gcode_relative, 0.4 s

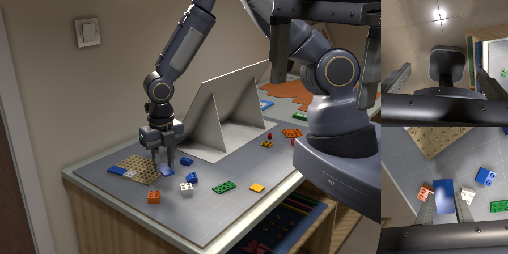R 403 -438 94, -1 0 -100, -100 5 1, 31. L 468 72 454, 0 0 -100, 0 -100 0, 110. Base. Camera 812 327 577, -50 -77 -39, -83 56 -3

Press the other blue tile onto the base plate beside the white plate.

T1 G91 G1 X22.9 Y-77.2 Z-36.4 A-0.1 B-0.4 C23.7 S0.3
T2 G91 G1 X0.3 Y-0.3 Z-0.1
